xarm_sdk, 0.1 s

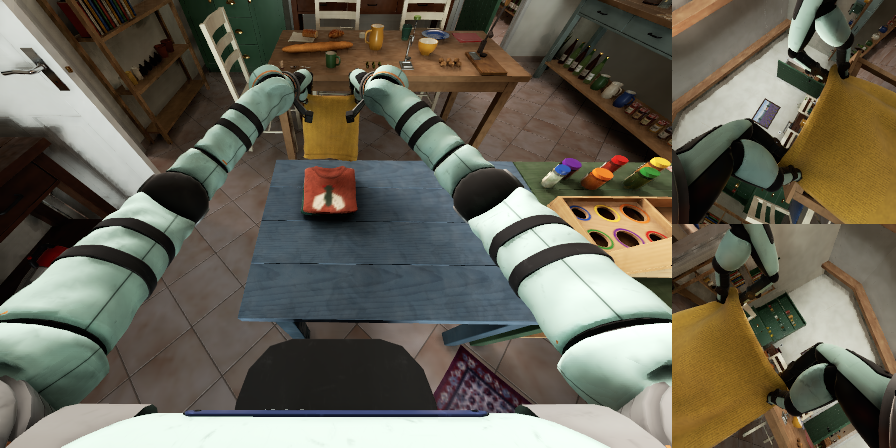R 777 -56 1075, 59 -1 -81, 75 36 55, 2, tips 13 29 104, 18 43 106, 4 44 106. L 779 83 1074, 59 -1 -81, -75 38 -55, 2, tips 14 -28 105, 18 -43 106, 3 -43 107. Base. Head 0 50. Camera 119 0 1392, 57 0 -82, 0 -100 0
right.set_servo_cartesian([777.2, -55.6, 1074.6, 146.0, 12.7, 107.3])
right.set_gripper_position(19)
right.move_thumb(13.2, 29.1, 104.4)
right.move_index(18.2, 43.1, 105.8)
right.move_middle(3.7, 43.8, 106.5)
left.set_servo_cartesian([778.5, 82.7, 1073.7, -146.0, 12.6, -108.8])
left.set_gripper_position(24)
left.move_thumb(13.6, -28.1, 104.8)
left.move_index(18.2, -42.8, 105.7)
left.move_middle(3.5, -43.1, 106.8)
base.move(0.0, 0.0, 0.0)
head.move(0.0, 50.0)

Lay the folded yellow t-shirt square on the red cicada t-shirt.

right.set_servo_cartesian([781.5, -55.4, 1070.9, 145.6, 12.8, 107.2])
right.set_gripper_position(0)
right.move_thumb(18.1, 66.5, 83.3)
right.move_index(14.1, 15.0, 88.5)
right.move_middle(4.9, 28.9, 97.2)
left.set_servo_cartesian([781.8, 82.8, 1070.0, -145.6, 12.8, -108.7])
left.set_gripper_position(0)
left.move_thumb(18.4, -67.2, 82.4)
left.move_index(14.0, -15.0, 88.8)
left.move_middle(4.6, -26.8, 97.1)
base.move(0.0, 0.3, 0.0)
head.move(-0.1, 50.0)
